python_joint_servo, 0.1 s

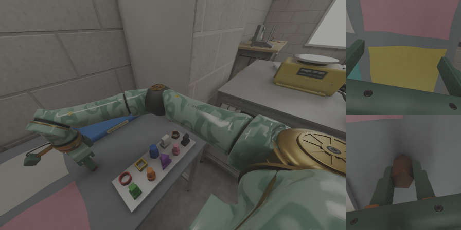R joints 101 5 -94 71 -124 102 -69, 562 11 40, 0 0 -100, 97 23 0, 27. L joints 132 63 -105 117 -112 115 -82, 451 296 180, -1 0 -100, -99 12 1, 110. Torso joints 216. Base. Camera 182 -60 460, 55 -54 -63, -70 -71 0
right.servo_j([1.759, 0.086, -1.643, 1.236, -2.156, 1.788, -1.202])
right.gripper.move(0.027)
left.servo_j([2.295, 1.097, -1.834, 2.039, -1.960, 2.007, -1.433])
left.gripper.move(0.110)
torso.move(0.216)
base.move(0.000, 0.000, 0.000)

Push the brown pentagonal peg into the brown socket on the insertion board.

right.servo_j([1.787, 0.088, -1.637, 1.241, -2.141, 1.810, -1.212])
right.gripper.move(0.000)
left.servo_j([2.296, 1.098, -1.834, 2.040, -1.960, 2.007, -1.432])
